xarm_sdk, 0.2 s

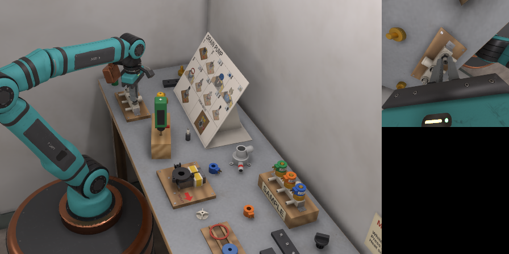R 335 4 83, 0 0 -100, -92 -40 0, 13. Camera -685 -1194 1112, 60 53 -60, 67 -74 2
arm.set_servo_cartesian([335.0, 4.4, 82.8, 179.8, 0.0, -66.6])
arm.set_gripper_position(99)

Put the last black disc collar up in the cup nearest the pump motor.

arm.set_servo_cartesian([335.3, 4.4, 79.2, 179.9, 0.0, -66.6])
arm.set_gripper_position(2)
